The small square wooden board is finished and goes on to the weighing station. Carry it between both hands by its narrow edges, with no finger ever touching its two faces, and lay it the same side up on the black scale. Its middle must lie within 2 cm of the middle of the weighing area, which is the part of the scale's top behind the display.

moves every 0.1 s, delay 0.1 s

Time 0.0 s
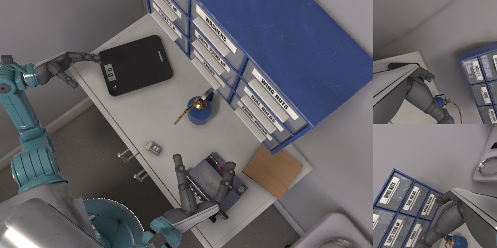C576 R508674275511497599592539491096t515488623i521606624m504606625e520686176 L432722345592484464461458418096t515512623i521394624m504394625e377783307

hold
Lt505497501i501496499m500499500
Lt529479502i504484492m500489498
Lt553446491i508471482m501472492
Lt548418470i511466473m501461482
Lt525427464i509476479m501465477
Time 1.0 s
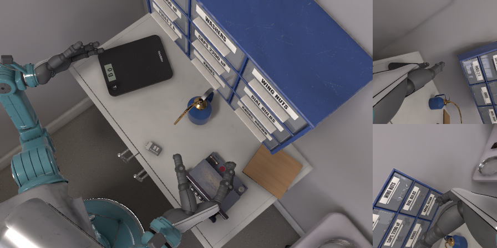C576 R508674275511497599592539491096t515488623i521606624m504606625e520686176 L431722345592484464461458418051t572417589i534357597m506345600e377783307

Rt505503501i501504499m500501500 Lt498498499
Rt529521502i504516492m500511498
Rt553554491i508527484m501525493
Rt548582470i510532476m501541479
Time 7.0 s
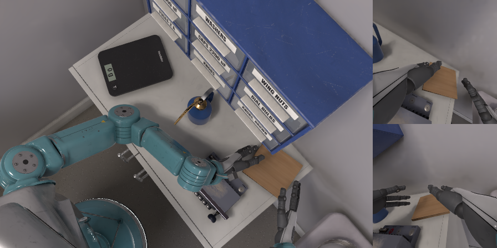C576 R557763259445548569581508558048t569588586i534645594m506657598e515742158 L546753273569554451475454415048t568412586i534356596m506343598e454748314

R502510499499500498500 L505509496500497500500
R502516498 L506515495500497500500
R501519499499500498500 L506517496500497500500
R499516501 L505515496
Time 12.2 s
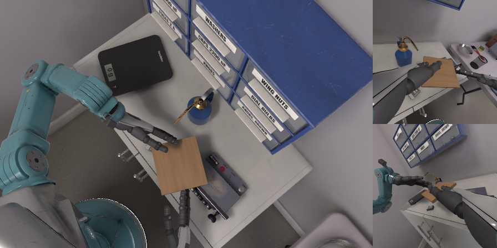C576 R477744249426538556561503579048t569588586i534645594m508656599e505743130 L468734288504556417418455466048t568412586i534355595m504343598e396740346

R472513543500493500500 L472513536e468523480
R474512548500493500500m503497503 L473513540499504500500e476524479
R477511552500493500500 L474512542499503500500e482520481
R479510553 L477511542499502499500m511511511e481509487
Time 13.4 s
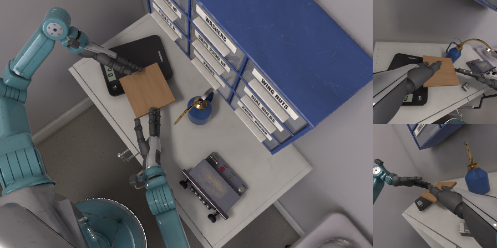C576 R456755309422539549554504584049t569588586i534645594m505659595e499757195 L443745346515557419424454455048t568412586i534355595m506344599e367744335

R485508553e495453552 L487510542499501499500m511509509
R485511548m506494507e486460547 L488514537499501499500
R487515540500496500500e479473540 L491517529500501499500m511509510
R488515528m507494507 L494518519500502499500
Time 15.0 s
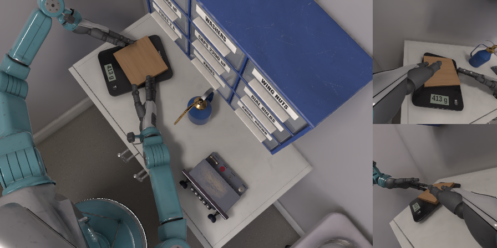C576 R453767337422540549555503584048t569588586i534645594m507656599e488740223 L436757371523557421428455447047t568412586i534355595m508346601e369740339

R503498498500499500500m503495505 L500498505500501500500m506503501
R503498495m501498502 L499498505m504502501
R502498492m500501500 L497499506m503501500
R503497489m497505496 L496497507m496496497
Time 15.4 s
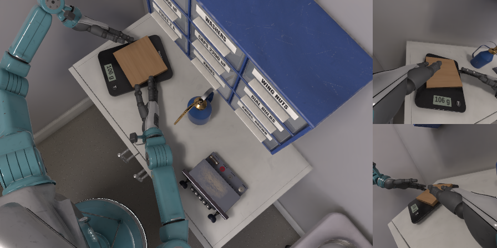C576 R455767337422540549555503584045t569588586i534645594m510651604e489740222 L436757373523558421429455446045t568412586i534355595m514349603e370738340

R501494488m496505494 L497494508m493494495
R500487483499499500500 L499487511m493495496
R498479478m498503496 L502480514m496498498
R495473477 L507474514m498499499
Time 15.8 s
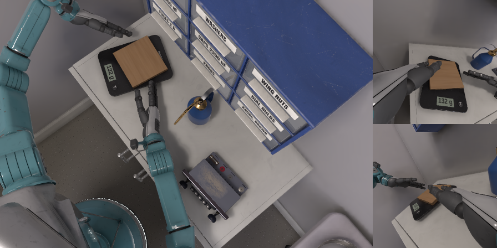C576 R455763330422540548554504584047t569588586i534645594m506654601e494740217 L435753378522557421428455447048t568412586i534355595m507344598e372734342

R493471478e515497485 L511472512500501500500
R491471481499500500500e517486490 L515472510
R491472484e516480494 L516473508
R492479488e511485497 L513479506
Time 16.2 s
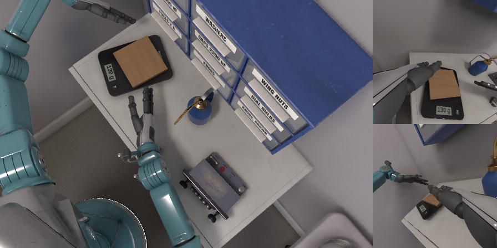C576 R452751322422541548554504584048t569588586i534645594m506656599e501739211 L440742382521557421427455448049t568412586i534355595m506343597e376722347

R494486493 L508486504
R497494497 L504494503
hold
L500500500
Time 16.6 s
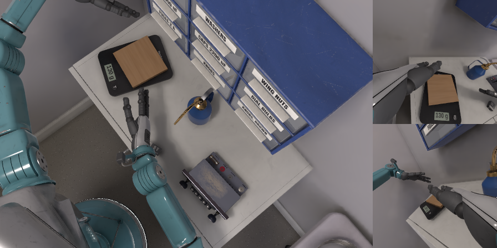C576 R450746319422541548554504584048t569588586i534645594m506656599e504735210 L443736384521557421428455448049t568412586i534355595m506343597e378711349

hold
hold
hold
hold
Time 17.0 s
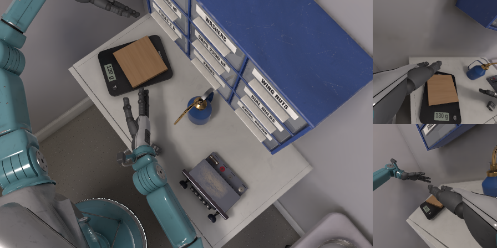C576 R450746319422541548554504584048t569588586i534645594m506656599e504735210 L443736384521557421428455448049t568412586i534355595m506343597e378711349

hold
hold
hold
hold
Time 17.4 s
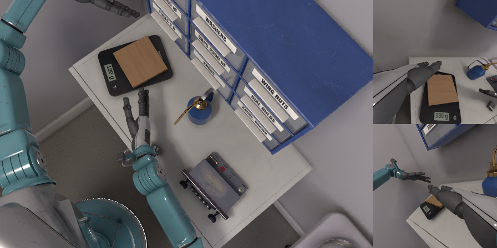C576 R450746319422541548554504584048t569588586i534645594m506656599e504735210 L443737384521557421428455448049t568412586i534355595m506343597e378711349

hold
hold
hold
hold
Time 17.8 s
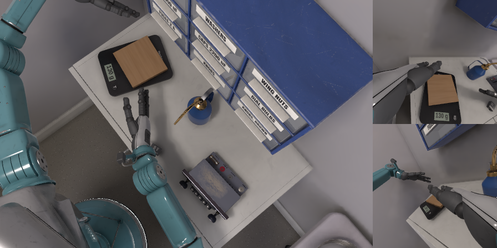C576 R450746319422541548554504584048t569588586i534645594m506656599e504735210 L443737384521557421428455448049t568412586i534355595m506343597e378711349

done
